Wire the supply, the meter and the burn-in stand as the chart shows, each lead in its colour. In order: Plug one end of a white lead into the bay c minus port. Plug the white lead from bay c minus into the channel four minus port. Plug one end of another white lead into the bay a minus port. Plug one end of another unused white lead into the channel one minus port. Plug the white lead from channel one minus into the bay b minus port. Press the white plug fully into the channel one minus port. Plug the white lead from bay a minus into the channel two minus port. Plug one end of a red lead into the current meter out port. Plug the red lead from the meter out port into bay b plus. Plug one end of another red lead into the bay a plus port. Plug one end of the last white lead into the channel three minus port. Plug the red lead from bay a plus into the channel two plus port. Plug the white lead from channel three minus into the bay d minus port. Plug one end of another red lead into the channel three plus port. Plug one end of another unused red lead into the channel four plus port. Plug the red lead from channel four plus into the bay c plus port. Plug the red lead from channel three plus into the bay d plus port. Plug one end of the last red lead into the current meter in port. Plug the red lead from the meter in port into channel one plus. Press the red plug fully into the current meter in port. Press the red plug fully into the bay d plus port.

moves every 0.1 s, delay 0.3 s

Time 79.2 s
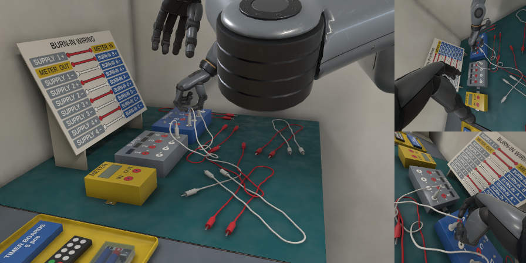C520 R499584517497600497403496477001t517534608i525559608m506544575r487540566e597492548 L495523434484598486538493408096t517513622i529394623m506393625r482393621e520511337

R500502500t500498501i500502502m500500501r500500501
R500505500t500501500i500499500
R500507500t501504499i500496499m500500497r500500498
R500508501t501507497i499493497r500500497
R500508501t501505498i500495498
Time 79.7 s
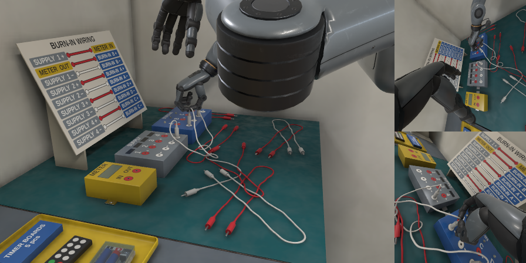C520 R499585517496600497403496477000t518538606i525555607m506544575r487540566e597493548 L495523434484598486538493408096t517513622i529394623m506393625r482393621e520511337

R500510501t500503499i500497499m500500497r500500497
R500512501t500502500i500498500m500500497r500500497
R501514501m500500497
R502516501t500503500i500497500m500500497r500500497
R503518502t501506499i500495499m500500497
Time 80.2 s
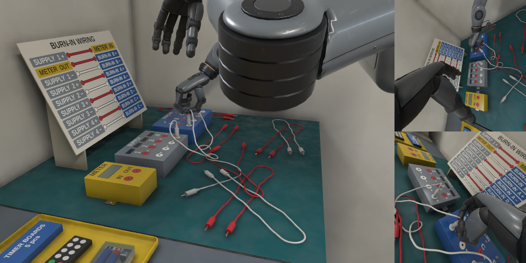C520 R498587517495600497403495477000t518539605i525554606m506544569r487540561e596494548 L495523434484598486538493408096t517513622i529394623m506393625r482393621e520511337

R503518502t501508498i499493499m500500497r500501498
R503518502t501510496m500500497r500501498
Rm500501498
Rt502511496r500501499
Ri499493500
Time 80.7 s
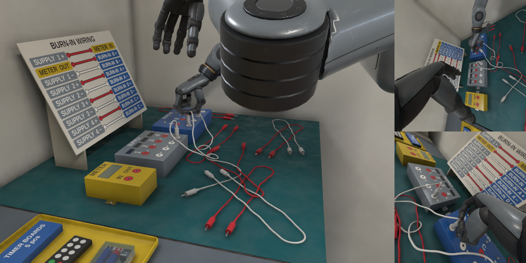C520 R498588517495600497403494477000t517537605i525552603m506544565r487541558e595495547 L496523434484598486538493408096t517513622i529394623m506393625r482393621e520511337

hold
R503518501
R505520501
R506521501
R505522501
R503519501t502511496i500495500r500501499
R503520501t502510497i500496501
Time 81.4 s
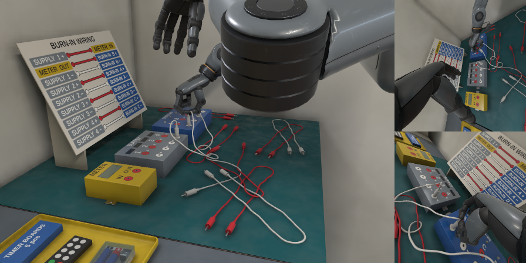C520 R499589517495600497403494477000t517537606i524551603m506545564r487542557e596496548 L496523434484598486538493408096t517513622i529394623m506393625r482393621e520511337

R503521501
R503522501t502512496i499494501
Rt502514495i499493500
R503523501t503514495i499492500
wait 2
Lm500501500
Lm500515500r501508501
Lm500547486r503537497
Li500501500m500555466r505562472
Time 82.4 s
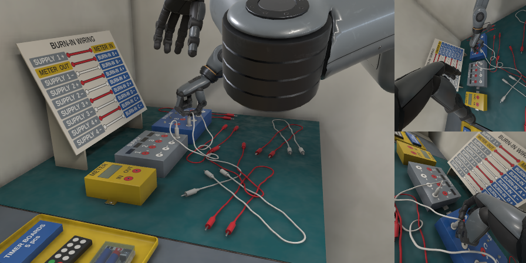C520 R499589517494600497403494477000t517537605i524551602m506545564r486543556e595496547 L496523434484598486538493408096t517513622i529394623m506393625r482393621e520511337

Lm500541455r504554453
Lm500517465r501526452
Lm500505483r500505473
hold
Lr500500497
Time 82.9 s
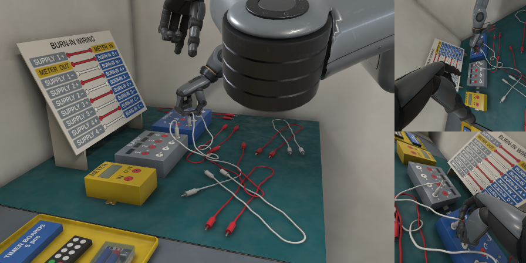C520 R499589517494600497403494477000t517537605i524551602m506545564r486543556e595496547 L496523434484598486538493408071t517513622i529395624m506455581r487460577e520511337

R504517501t502512496i499494501r500500501 L495503504501500500500t500495502i499510502
R505506501t501505499i500501504m500499505r500499505 L494503505502500501500t500489502i498516500
R505500501t501496501i501509505m500498508r500496507 L492503507505499503500i499515498
R503498501t500492502i501512506m500500506r500499507 L492503509509498505500t500489500i499511492
R502494502t501491501i501513505m500501506r500500506 L493504510512498508500t500490495i499511485
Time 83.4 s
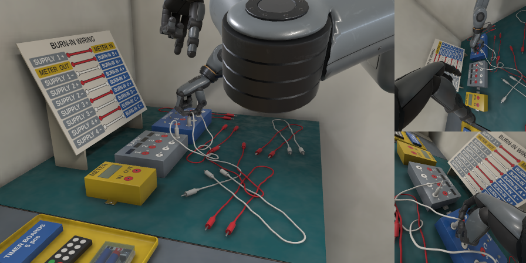C520 R499588517496600497403495477000t517537606i524551603m506545565r486543558e596495548 L495523434483598488538495408061t517508623i528405625m506456575r487460567e520512337

R500490503t500495501i501510505m500500504r500500504 L492505511514498510500t500490491i499511488
R497485501499499500500i500503501 L490507511515499511500t500488485i499510493
R497483496497497501500i500499500 L490509511514501513500t500489488i499510498
R499484486495495502500 L493511511513503514500t500490492i499511499
R502487473492494504500i500498499 L495513511511504515500t500490498i499505500
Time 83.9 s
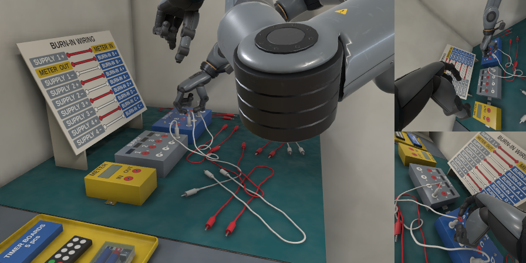C520 R499584518497600496403496476009t517529608i526565610m506544574r487540567e598493548 L490526441469595508540521410032t517489615i527425610m506456575r487460567e526520333

R504489463490493506500t500501500 L497515510509506515500t500489499i499505500
R506489459488492508500 L499517510508508515500t500491500
R507486460486492510500 L501521510507510515500t500499499i499506498m500500499r500500499
R507482467486494511500 L504523509505512515500t500504500i500501500r500500499
R508479476487497512500 L507525509503513513500t500499500r500500501
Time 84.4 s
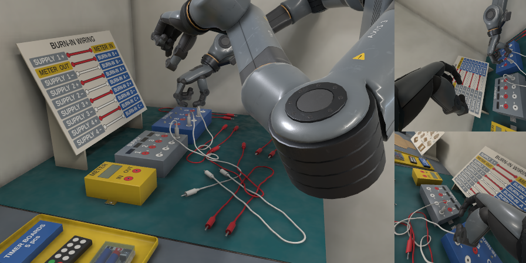C520 R500576503489597480407483467007t517530608i525563609m506543574r487540567e603498549 L487532448448580530521546414010t517473608i526436609m506456575r487460567e536533330

R509477487488500513500 L508526508501514512500r500500501
R511477498490503514500 L510529508500515511500t500496500m500500501
R513477510492507515500 L511530507499516510500t501494498i500507497m500500499r500500498
R515479522494509514500 L513532507498517509500t500499500i500499500m500500501r500500499
R519482532496511513500 L514533506497518508500i500498500
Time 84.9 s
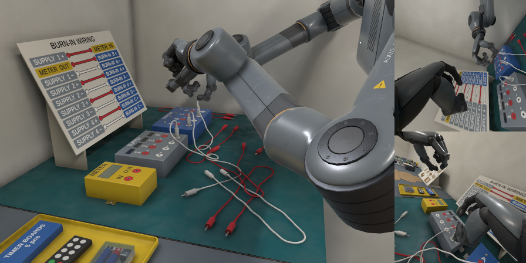C520 R504563491469585458415455471007t517530608i525563609m506543574r487540567e619513547 L490545453440564548488552415008t517472608i525437609m506456575r487460567e544537327

R522486539499513511500 L515534505496518506500m500500501r500500501
R525491543502514509500 L515534504495518505500
R528494543504513507500 L516534503494518504500
R530496543506513505500 L516535501494518503500
R532497542507513503500e537504474 L516535500494518502500
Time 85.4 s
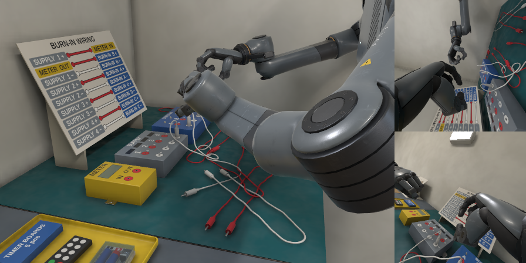C520 R513553509443574465424436491007t517530608i525563609m506543574r487540567e645526536 L498563456450560563454543422007t517470608i525437608m506456575r487460567e537528326

R534498540508512501500e534501474 L517535498493518501500
R533499536508510500500e530497477 L516533497493516501500
R530499531508509500500 L513530498493514500500
R523500523507507499500 L510524499495510500500
R516500515505505499500 L505516499497506500500
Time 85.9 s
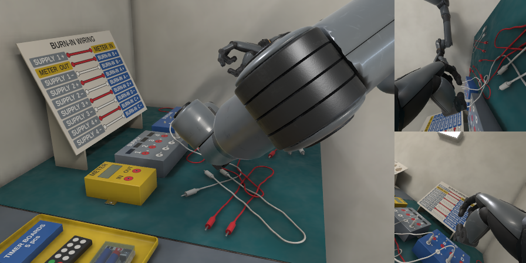C520 R530552532434574489426433499007t517530608i525563609m506543574r487540567e664526523 L507582456468565569429532437008t517471608i525437608m506456575r487460567e524518334

R509500508 L503510499498503500500
R503500502501501500500
hold
R500501500
hold
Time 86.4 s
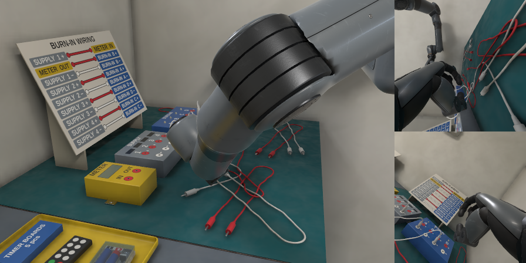C520 R538551540434575500425434499007t517530608i525563609m506543574r487540567e670525517 L511590455475569568423529443008t517471608i525437608m506456575r487460567e521517339

hold
L500500500
L500505499
L501512498
L502520497501500499500
L502527496
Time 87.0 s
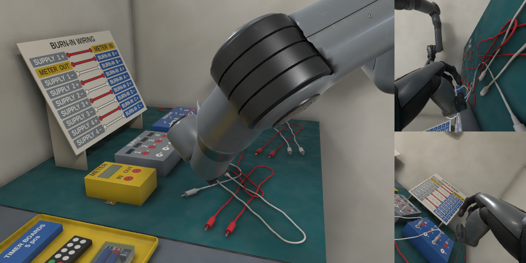C520 R538552540434575500425434499007t517530608i525563609m506543574r487540567e670525517 L510590455475569568423529443008t517471608i525437608m506456575r487460567e521517339

L502526497
L501520498
L501513500
L500508500
L500505500
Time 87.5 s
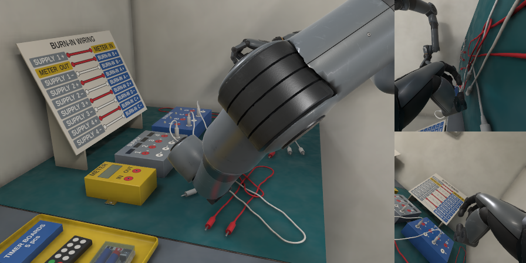C520 R538552540434575500425434499007t517530608i525563609m506543574r487540567e670525517 L511602454476568569423530443008t517471608i525437608m506456575r487460567e524525341

hold
hold
Li500500501
hold
hold
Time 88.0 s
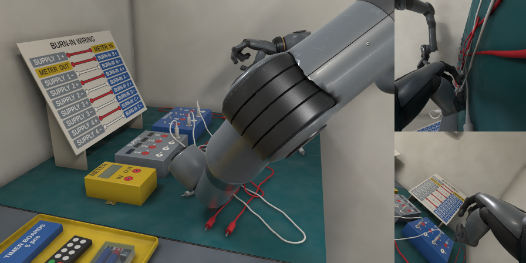C520 R538551540434575500425434499007t517530608i525563609m506543574r487540567e670525517 L511605454476568569423530443007t517470607i525437608m506456575r487460567e524526341

L500503501t501495500i500505500
L499505501
Li500505500
L501503501i499505500
Li499505500
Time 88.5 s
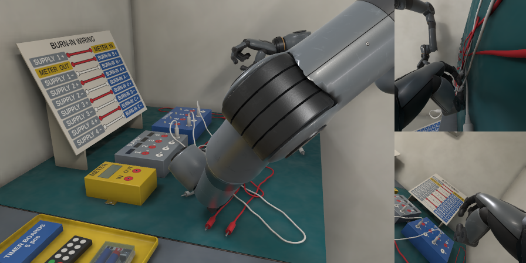C520 R538551540434575500425434499007t517530608i525563609m506543574r487540567e670525517 L511605454476569569423530443002t516467607i525440609m506456575r487460567e524526342

L500502501t501502500i500501499
L500499500t502496498i500504497m500500498r500500499
L499494500t503489495i500509494m500500497r500500497
L500488500t503486493i499512492m500500497
L500485500t502490496i499509495m500500497r500500497
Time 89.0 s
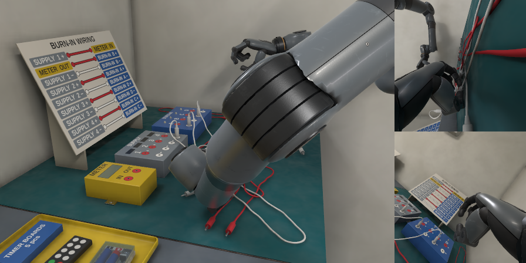C520 R538552540434575500425434499007t517530608i525563609m506543574r487540567e670525517 L511605454476569569423530443000t516467607i525444608m506456575r487460567e524526342

L500490500t502495498i500505498m500500497r500500497
Lt502495498m500500497r500500497
Li500505497m500500497r500500497
Lt501493497i499507497m500500497r500500497
L501499500t501492497i499508496m500500497
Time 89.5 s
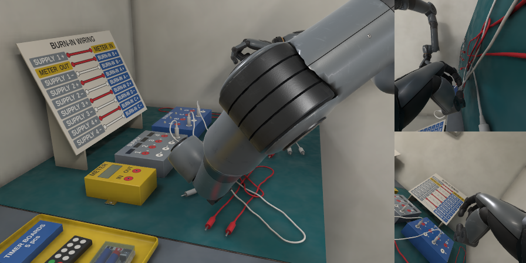C520 R538552540434575500425434499007t517530608i525563609m506543574r487540567e670525517 L511600454476569569423530443000t517466607i525444609m506456570r487460562e523523340

L501495500t502489495i499510494m500500497r500499498
L500491500m500500497r500499498
L500484500t503488495i499511494m500499498
L500479499m500499498r500499499
L500480499
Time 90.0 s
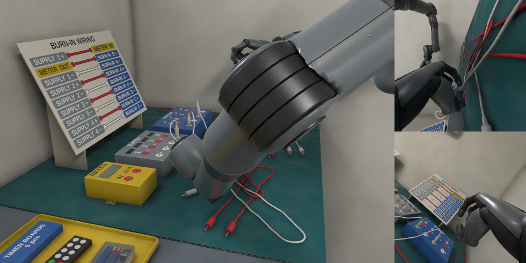C520 R538552540434575500425434499007t517530608i525563609m506543574r487540567e670525517 L511598454476568569423530443000t516466607i525444609m506456565r487459558e523522340

L500485500r500499499
L500492501
hold
hold
hold
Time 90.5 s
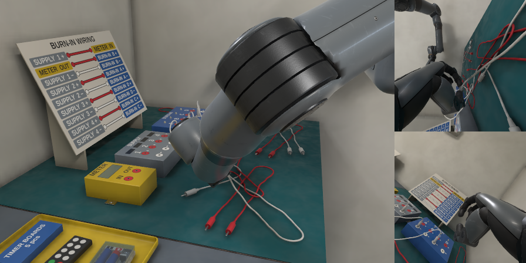C520 R538552540434575500425434499007t517530608i525563609m506543574r487540567e670525517 L511589454476569569423530443000t516465608i525444610m506455563r486458556e522517337

L499500500
L497499502498497499500
L493498504496493498500
L488497506495490497500
L484496507493487495500
L481495509491483492500
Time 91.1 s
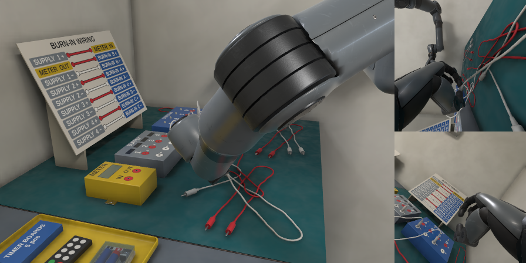C520 R538552540434575500425434499007t517530608i525563609m506543574r487540567e670525517 L510589455474571565427529439000t516465608i525444610m506455563r486458556e522517337

L478495510489478489500
L475494510486473485500t503488494i499512492
L473493509485470481500t504485492i499515490
L474493507487469478500t504483491i499517489
L478495505489470476500t505481489i499518486
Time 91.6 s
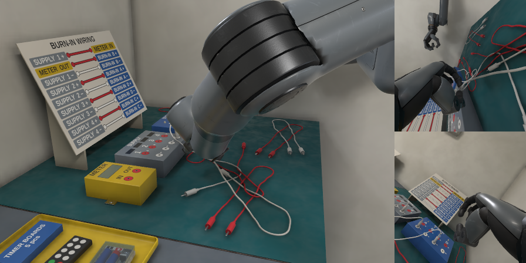C520 R538552540434575500425434499007t517530608i525563609m506543574r487540567e670525517 L498588459469586540459525413000t516465608i525444610m506455563r486458556e517511343

L480496503492471475500t505479487i498520484
L483496502495472475500t506477486i498522483e495489513
L484496501498470473500e499501505
L484497501501467470500i498522482e502515500
L485498500505466470500e507528491
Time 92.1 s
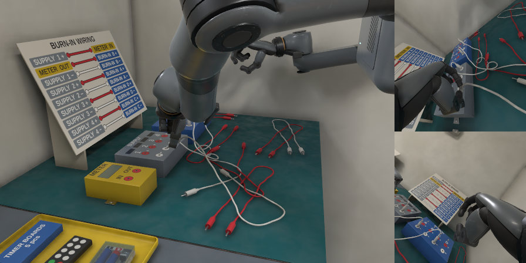C520 R538552540434575500425434499007t517530608i525563609m506543574r487540567e670525517 L487585460498599512521513403000t515465607i525444610m506455563r486458556e511499354

L488498499507469474500e512537485
L490498498508474480500e515538484
L492499498509478484500e517537486
L494500498508481488500t507479487i499520484e518534488
L495500498508484490500t506483490i499517487r500499500e518531490
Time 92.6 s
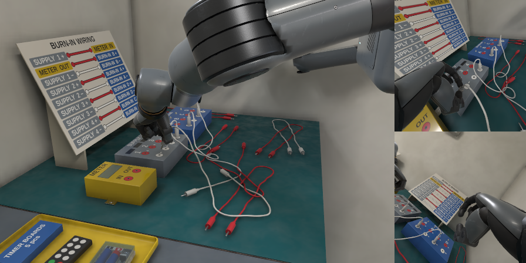C520 R538552540434575500425434499007t517530608i525563609m506543574r487540567e670525517 L481584461535588531573495431000t514465608i525444610m506455563r486458556e515513350

L496500498507486492500t506487493i499513490m500499499r500499499e516526492
L497500498506488494500t505489494i499511492m500500499e514521494
L499499499505491495500
L499499499504494496500m500500501r500500501e509512497
L499500499503496498500
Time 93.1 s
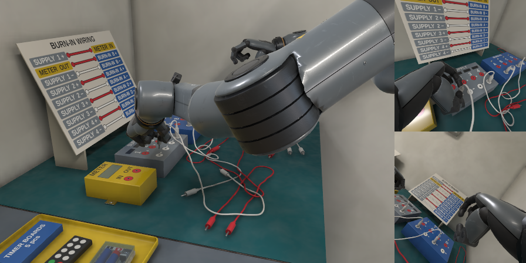C520 R538552540434575500425434499007t517530608i525563609m506543574r487540567e670525517 L479583461538576554588488454000t516466608i525444610m506454562r486457555e524528345

hold
hold
hold
hold
L500503499t503489495i499511493
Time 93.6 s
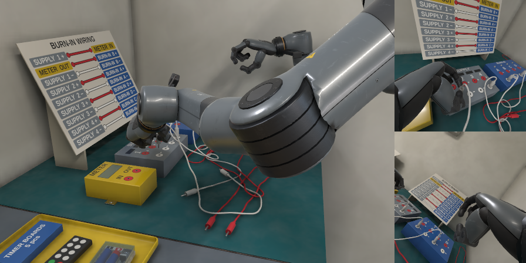C520 R538552540434575500425434499007t517530608i525563609m506543574r487540567e670525517 L479583461537572559591487460000t516466608i525444610m506454563r486457556e526532344

L500506499t503490495i499510493
L501508498499500499500
L501508498
L500506499i499510494
L500506500
L500505500
L500505500
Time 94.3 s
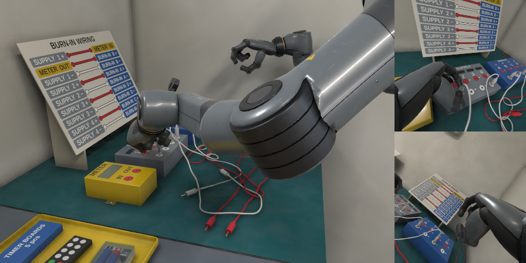C520 R538552540434575500425434499007t517530608i525563609m506543574r487540567e670525517 L479586460537572559590486460000t515466608i525444610m506454563r486457556e527533344

L500505500
L500506500
L500506500t504489495i499511493
Lt504487493i499513491
L500503500t504485492i499515489
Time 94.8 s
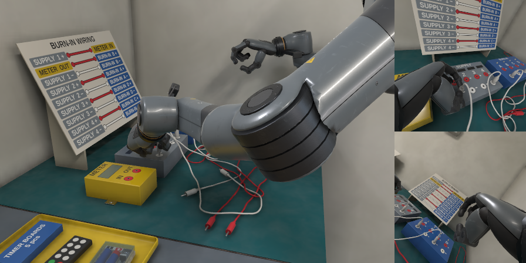C520 R538552540434575500425434499007t517530608i525563609m506543574r487540567e670525517 L479589460537572559590486460000t516466608i525444610m506454563r486457556e527534345

L500504500t504483491i499516488
Lt505481490i499518487
Lt505480489i499519486
hold
hold
